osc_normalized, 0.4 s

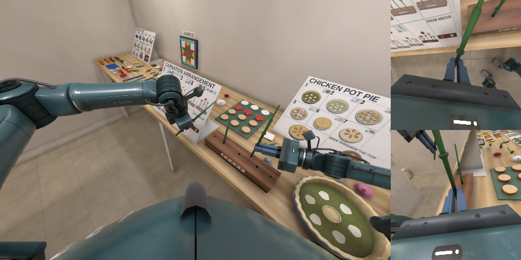R 411 -237 128, 51 82 -27, 85 -53 0, 7. L 487 38 171, 36 -14 -92, -87 -42 -28, 7. Base. Head 0 46. Camera 110 0 534, 70 0 -72, 0 -100 0

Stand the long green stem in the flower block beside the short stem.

[0.025, 0.055, -0.013, 0.000, 0.000, 0.000, 0.99, 0.000, 0.000, 0.000, 0.000, 0.000, 0.000, 1.00, 0.000, 0.000, 0.000, 0.000, 0.000]
